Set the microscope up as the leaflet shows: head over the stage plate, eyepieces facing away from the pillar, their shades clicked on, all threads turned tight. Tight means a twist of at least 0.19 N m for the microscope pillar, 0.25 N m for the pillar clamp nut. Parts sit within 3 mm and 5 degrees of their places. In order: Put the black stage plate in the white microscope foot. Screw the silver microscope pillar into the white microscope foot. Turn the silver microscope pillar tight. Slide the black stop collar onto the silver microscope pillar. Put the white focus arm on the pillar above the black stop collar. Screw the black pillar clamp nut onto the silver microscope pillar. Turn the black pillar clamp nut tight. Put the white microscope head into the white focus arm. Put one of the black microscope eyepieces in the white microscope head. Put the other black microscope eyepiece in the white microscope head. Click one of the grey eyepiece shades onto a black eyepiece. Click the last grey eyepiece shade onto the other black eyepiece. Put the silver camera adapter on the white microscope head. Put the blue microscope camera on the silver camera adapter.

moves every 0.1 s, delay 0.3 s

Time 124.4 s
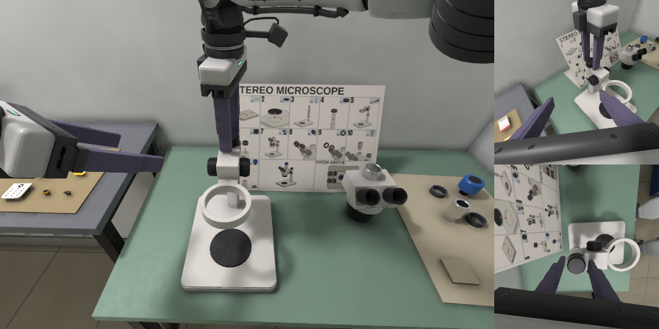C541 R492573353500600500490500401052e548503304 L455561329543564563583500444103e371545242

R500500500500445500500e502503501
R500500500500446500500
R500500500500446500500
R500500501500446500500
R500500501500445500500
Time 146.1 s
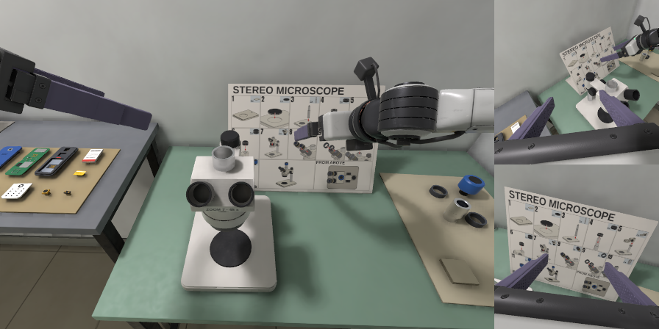C541 R548581372492564576599500510128e618520287 L455541329543564563582500443103e374537249

B500500469
R502500500 B500500453
L501500501 B500500441
R502500499 L502500500 B500500434
B500500432
B499500433
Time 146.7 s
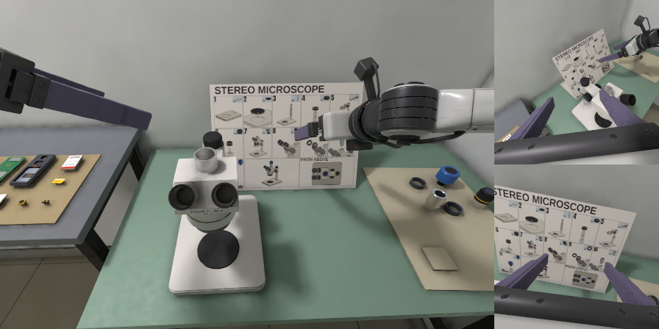C541 R548581372493564576599499510128e618520287 L455541329544564563582500443103e374537249

B499500439
B500500450
L499500500 B500500463
R498500501 L498500500 B500500479
hold
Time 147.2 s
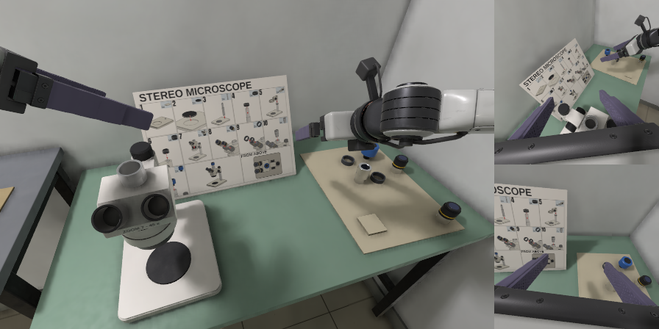C541 R548581372492564576599500510128e620520284 L456541329544564563582500443103e375537252

R498500500
L499500500
hold
hold
hold
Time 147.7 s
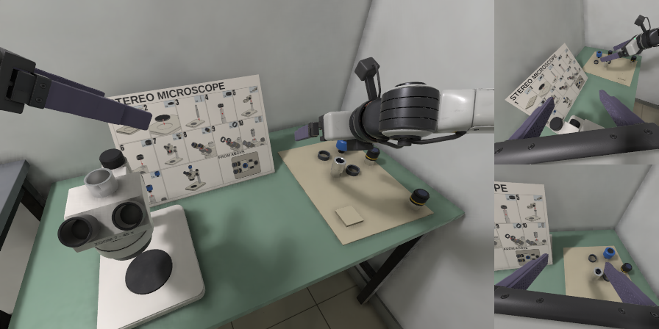C541 R548581372492564576599500510128e618520287 L455541329543564563582500443103e374537249

Re500505501
Re504515500
Re505523500
Re505526500
Re504525500
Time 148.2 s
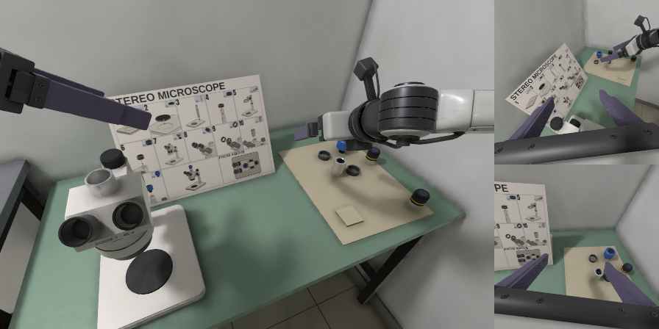C541 R548581372492564576599499510128e618521287 L455541329543564563582500443103e374537249

R500500500e502521500
Re502521500
hold
hold
hold
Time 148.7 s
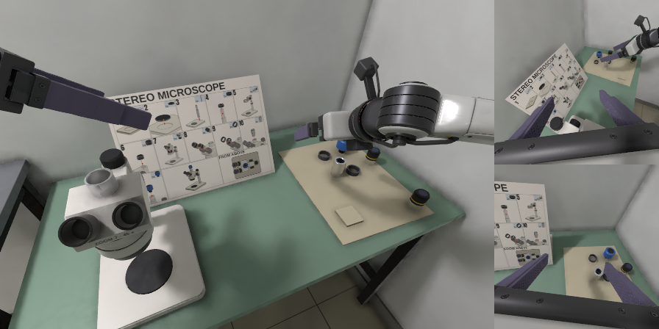C541 R548580372492564576599500510128e620533287 L455541329543564563582500443103e374537249

Re497540500 Le499500500
Re496551499
Re495544498
Re494530498
Re492528499
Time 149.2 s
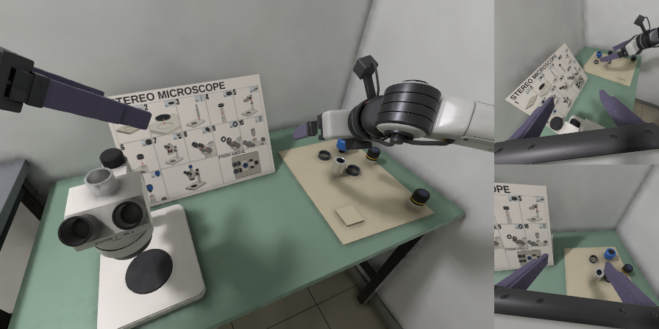C541 R547580372492564577599499511128e620540287 L455541329544564563582500443103e374537249

Re490529499
Re488530499
Re486530499
Re483531499
Re480533498
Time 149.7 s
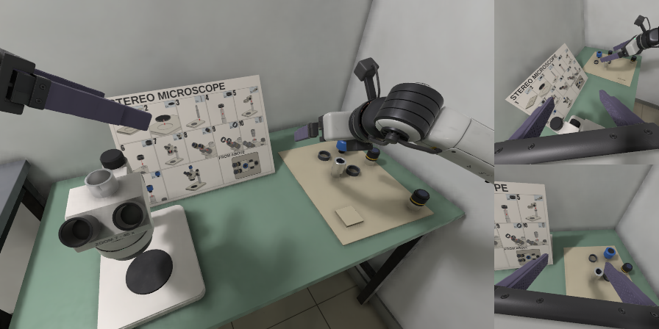C541 R548581372492565576599500511128e616560286 L455541329543564563582500443103e374537249

Re476533498
Re473532498
Re470531497
Re466530497
Re467526497
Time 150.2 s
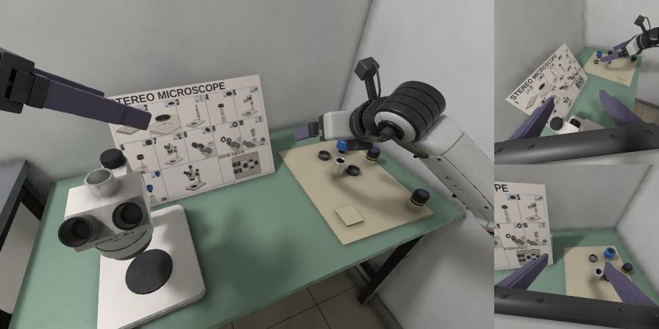C541 R548581372492564576599500511128e606577285 L455541329543564563582500443103e374537249

hold
hold
hold
hold
R507502498500499500460e511499494 L492496500500498500500
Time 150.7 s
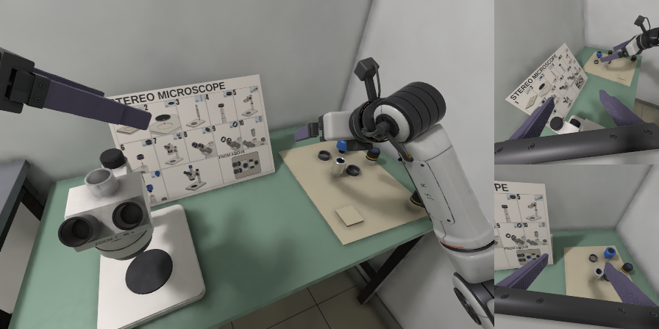C541 R548581372492565576599500511128e592590284 L455541329543564563582500443103e374537249

R516506496500498500460e525496487 L482491499500496500500
R529511491500497500460 L469484498500492500500
R539515488500496500460 L458479497500489500500
R545517487500495500460 L452476497500488500500
R547518486500495500466 L450475497500487500500
R548518486500495500500e526498452 L450476497500487501500
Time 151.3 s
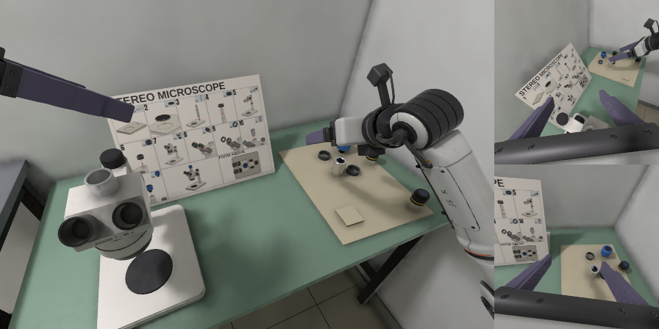C541 R555583370490564576599499513100e601589278 L448537328539564566586500449103e372536245

R548518486500495500500e518499455 L453477497500488501500
R548518486500496500500 L464482498500491500500
R548519486500496500500 L477489498499494500500
R548519486500496500500 L489495499
R548519486500495500500
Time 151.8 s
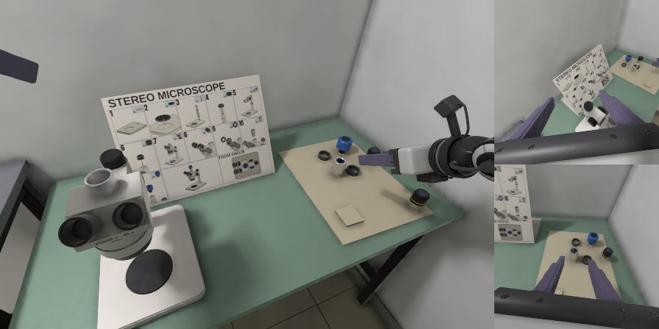C541 R578592363483564575598500522055e617589253 L424525326525564573595500468103e369532235

R547518486500495499500
R544516487500496499500e500500487
R533513491499497499500
R520509494
R510504497
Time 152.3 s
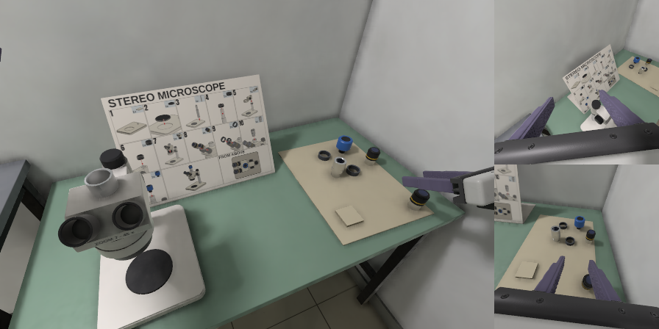C541 R606603355475564573595500532054e620588236 L415521326520565574597500475103e369531234

R503501499500500500500
R500500500
hold
hold
hold
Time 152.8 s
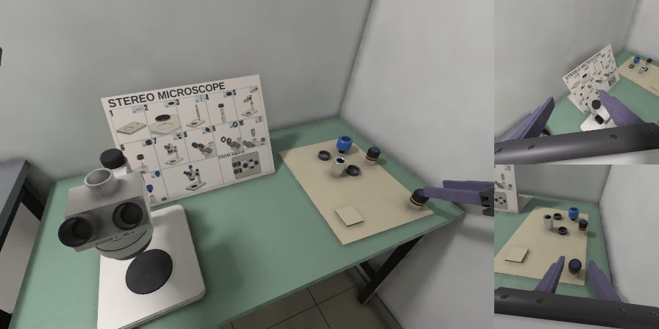C541 R617607352473564572594500535054e620588234 L415521326519565574597500475103e369531235

R500501501 L500500501
hold
R500500501
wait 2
R499505502
R498511504
R497517506
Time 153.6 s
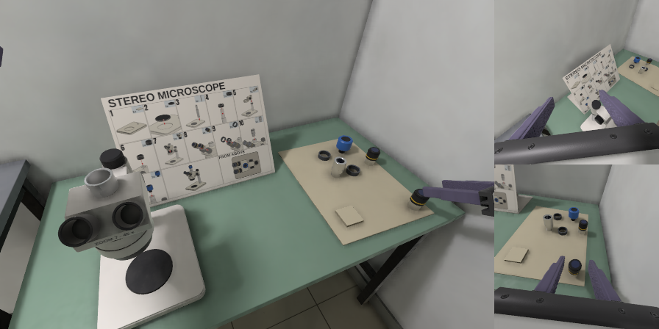C541 R617607352473564572594500535054e620588234 L415521326519565574597500475103e369531235

R497521508
R497519508
R497515507
R498512505
R499509504
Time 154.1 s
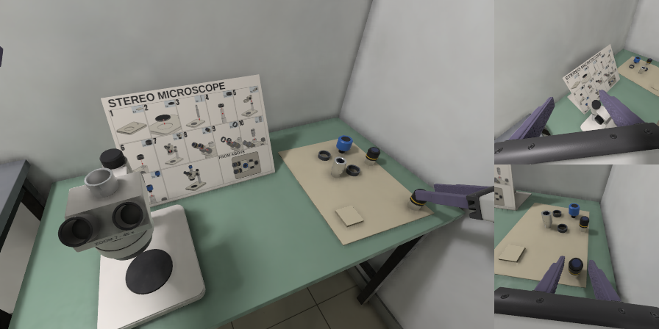C541 R616614355473564572594500535054e619590235 L415521326519565574597500475103e369531235

hold
hold
R500500499500500499460
R500500500499500500460
R500500500500500500460
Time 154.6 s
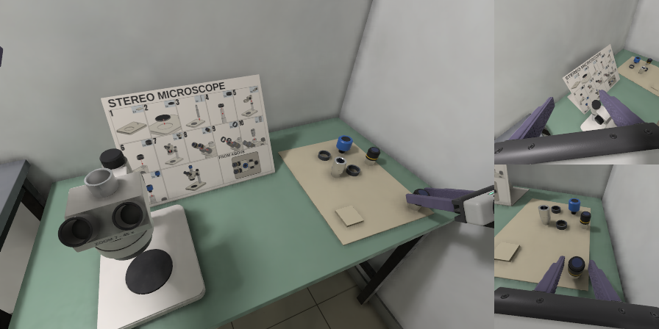C541 R615620357473564572594500535054e617591237 L415521326519565574597500475103e369531235

R500500500500500500460
R500501499500500500490
R500501500500500500490
R500501500500500500490
hold
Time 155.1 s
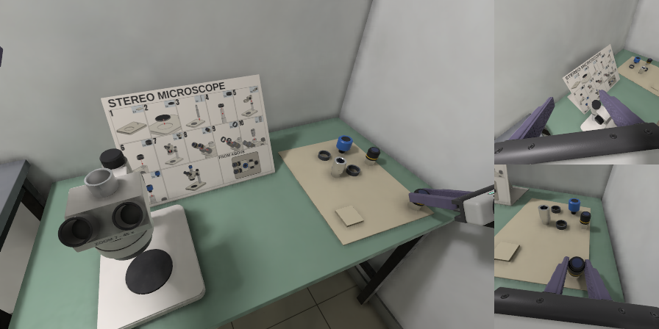C541 R615619357474564572594500535035e617591237 L415521326519565574597500475103e369531235

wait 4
R499493500
R497483500
R488470501500498500500
R477461502501496499500
R466459501503494498500e505494508
R458461498504491497500
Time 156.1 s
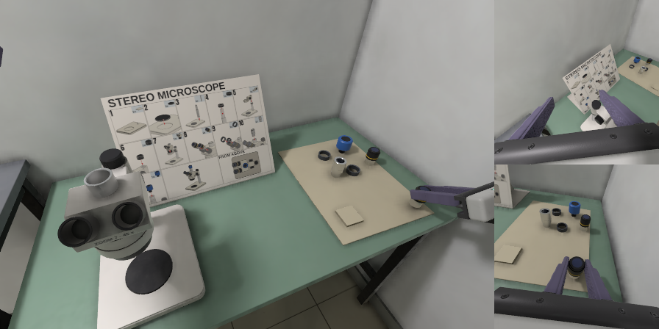C541 R613615357473564572594500535035e618590237 L415521326519565574597500475103e369531235

R454463495505487497500
R453465493506484496500
R452469490506482496500
R451470488506481495500
R451471486507482495500
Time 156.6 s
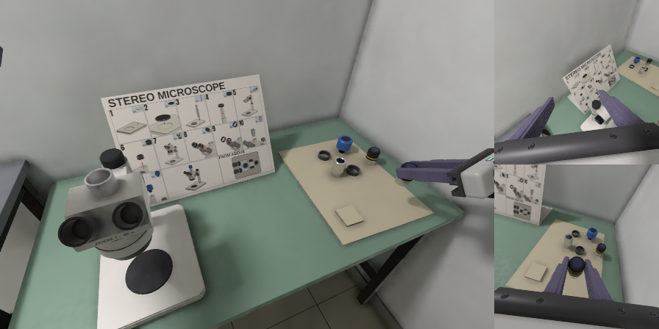C541 R595595357467562571588493547035e622586241 L415521326519565574597500475103e369531235

R450473484507482496500
R450475482506482496500
R450476481506482495500
R450477479507482495500
R451478478507482496500e502486521
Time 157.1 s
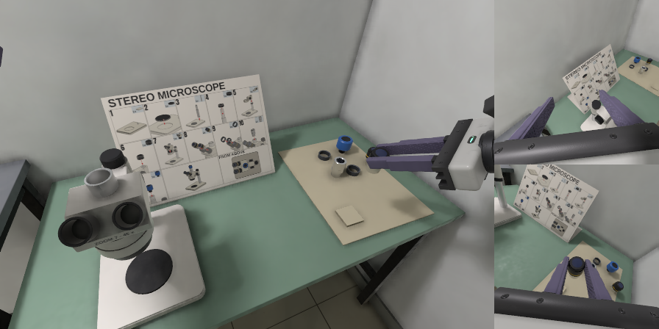C541 R569579349450558564567478571035e625580247 L415521326519565574597500475103e369531235

R451479477506482496500e502484524
R450480475506481496500e501481527
R451482474507481496500e497482529
R451482474507482496500e489490535
R451483473507482496500e480497541
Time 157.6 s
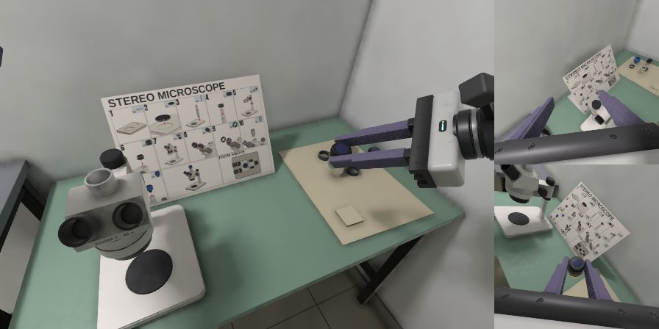C541 R542567338436557552537464586035e628571258 L415521326519565574597500475103e369531235

R451484471507482495500e471501546
R452486470506482495500
R452486470506482496500
R452488470506482496500
R453489469507482495500
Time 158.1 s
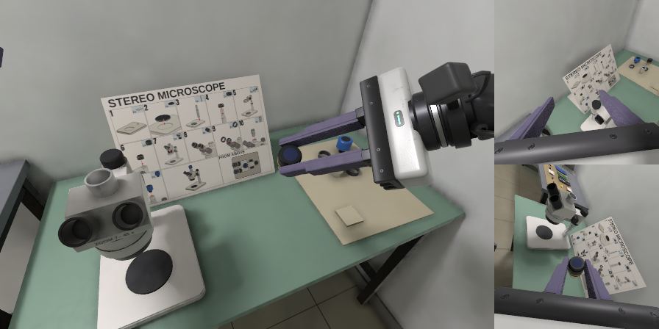C541 R512558321426558534500450587035e620566278 L415521326519565574597500475103e369531235

R454490468507482495500
R454491467506482496500
R454493467506482496500
R454494467506482495500
R454496467506483495500
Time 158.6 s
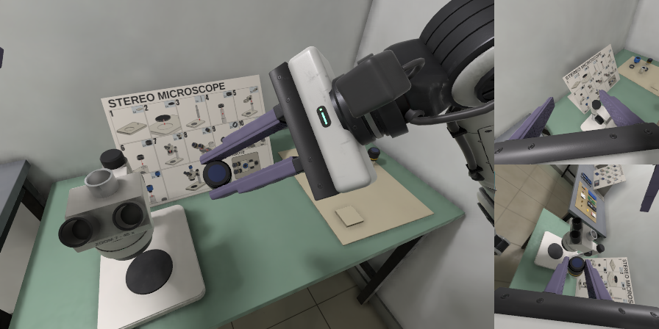C541 R487552304424563515467442574035e595562301 L415521326519565574597500475103e369531235

R455498468506483496500
R455501471506483496500
R458504475506484496500e452491501
R469508486505488498500
R481509496503492499500
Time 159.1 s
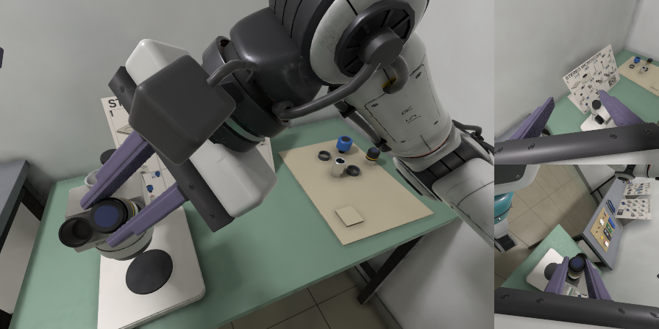C541 R462550286428570498439439551035e566552312 L415521326519565574597500475103e369531235

R492506501
hold
hold
hold
hold
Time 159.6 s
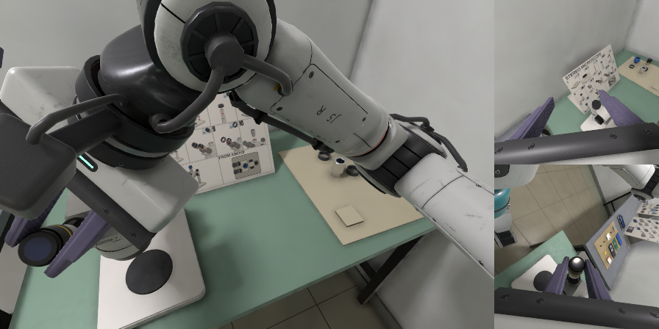C541 R450554280432573491430439536035e550549312 L415521326519565574597500475103e369531235

R498504505500499500500
R497508510
R496510511
R496510510
R497508508
R498507506500500501500
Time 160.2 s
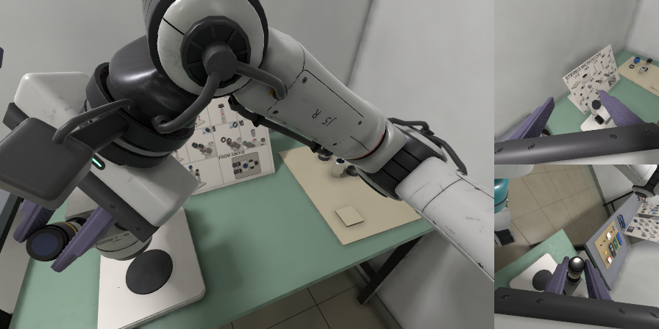C541 R449556283432573490429439536035e551551311 L415521326519565574597500475103e369531234

R498506505
R498504505
hold
R500500501
hold
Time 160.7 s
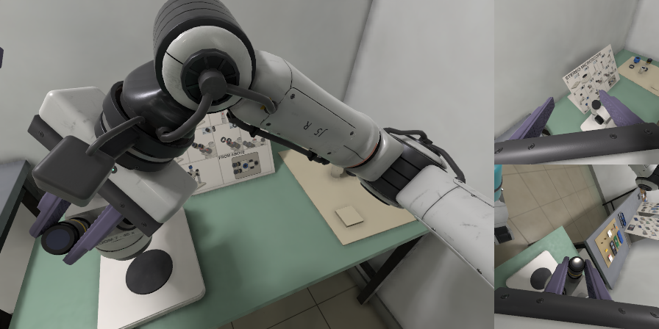C541 R447560287432572490430439536035e553554311 L415521326519565574597500475103e369531235

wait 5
R499502503
R498505506
R498506507
R498504505500500500517
hold
hold
